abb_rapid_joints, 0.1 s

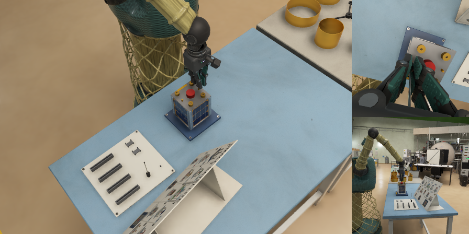R joints 155 16 20 121 -33 -44 27, 610 -153 1069, 1 0 -100, 18 -98 0, 7. Torso joints 635. Base. Camera 1339 -561 2056, -53 22 -82, 49 87 -8
MoveAbsJ [155.1,16.0,19.9,121.2,-33.2,-43.9,26.9], vmax, fine, tool0;
g_MoveTo 7.1;
Set_torso [634.5];
Set_base [0.0,0.0,0.0];

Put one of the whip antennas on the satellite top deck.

MoveAbsJ [154.8,16.3,19.8,121.1,-33.2,-43.9,26.7], vmax, fine, tool0;
g_MoveTo 0.0;
